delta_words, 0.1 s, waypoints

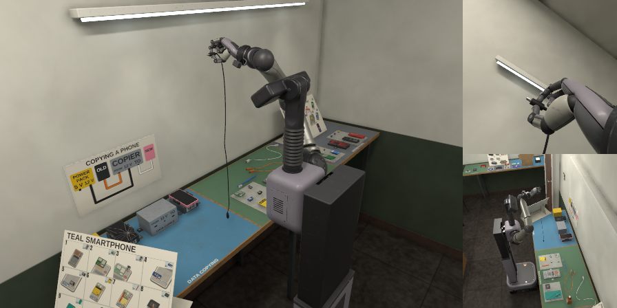R -81 157 1120, -83 42 37, -26 -87 42, 2, tips 15 28 90, 16 46 91, 5 39 52, -8 36 46. Base. Camera 917, -2 44 90, 100 5 0

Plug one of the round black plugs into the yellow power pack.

R right 11 away 12 tipaway 0 close 2t502511495i501490494m500500500r500500500 B499512500
